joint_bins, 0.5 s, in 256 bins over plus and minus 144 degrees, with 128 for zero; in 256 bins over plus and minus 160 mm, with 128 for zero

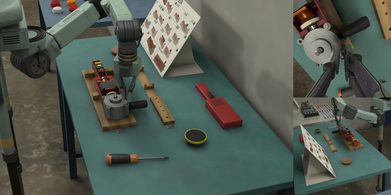R joints -29 112 72 119 62 94 -157, 529 -230 119, 0 0 -100, 88 -48 0, 8. Torso joints 619. Base. Camera 178 -1494 974, 26 79 -55, 95 -30 3

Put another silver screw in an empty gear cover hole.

128 128 129 128 128 128 128 0 128 128 128 128
